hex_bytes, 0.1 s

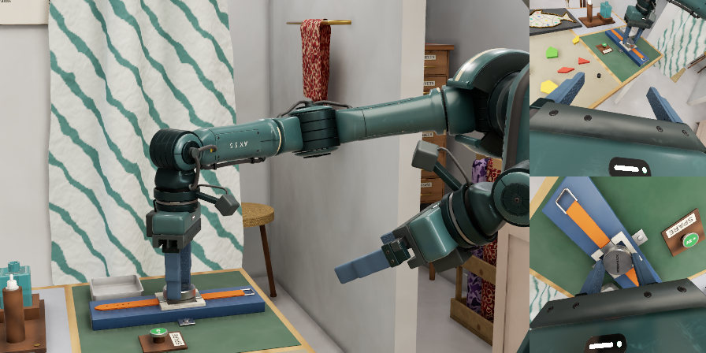R -134 389 1156, -1 100 0, -15 0 -99, 48. L 125 272 913, -71 48 52, 56 -8 83, 110. Base. Camera 433, 0 19 98, 100 1 0

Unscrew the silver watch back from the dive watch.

8017F48017FF7F85BEAB4800800800800800800000800800800
